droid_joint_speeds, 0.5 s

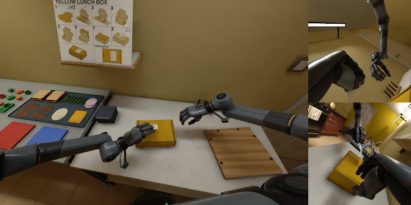R joints 29 82 -62 91 -29 52 73, 467 -256 953, 3 29 -96, 14 95 29, 29, tips 16 24 124, 26 70 124, 6 70 125, -15 70 121. L joints 47 56 -89 99 -128 -49 172, 422 -44 992, 46 -81 -37, 4 44 -90, 0, tips 16 -42 122, 24 -50 124, 6 -51 123, -12 -46 121. Torso joints 752. Base. Camera 130 -12 1507, 68 -10 -72, -15 -99 0

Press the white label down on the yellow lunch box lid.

[0.00, 0.00, 0.00, 0.00, 0.00, 0.00, 0.00, 0.69, 0.000, 0.000, 0.000, 0.000, 0.000, 0.000, 0.000, 0.000, 0.000, 0.000, 0.000, 0.000, 0.02, -0.16, 0.02, -0.13, 0.02, 0.05, 0.00, 1.00, 0.000, 0.000, 0.000, 0.000, 0.000, 0.000, 0.000, 0.000, 0.000, 0.000, 0.000, 0.000, 0.000, 0.000, 0.000, 0.000]
